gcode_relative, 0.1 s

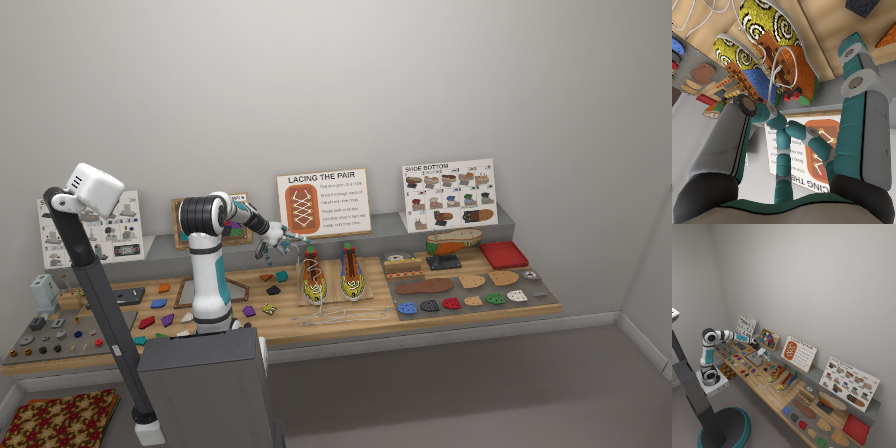R 580 -189 247, 31 -50 -81, 95 10 30, 3, tips 0 -9 132, 90 -29 145, 6 7 133, -6 8 133, -89 -29 145. Base. Camera -833 -279 1203, 85 -6 -53, -10 -99 -5

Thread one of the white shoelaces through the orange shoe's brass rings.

G91 G1 X-7.6 Y1.2 Z-14.6 A-1.6 B5.8 C8.3 S0.0
